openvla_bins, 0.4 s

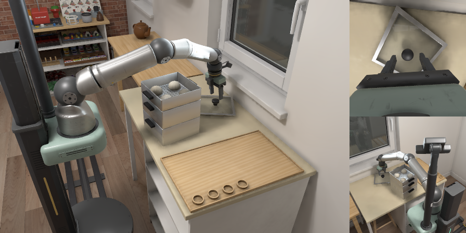R 220 -117 1558, 14 78 61, 54 46 -71, 64. Base. Camera 837, -1 -84 -55

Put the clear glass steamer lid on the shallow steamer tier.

128 131 130 128 128 128 148 128 128 128
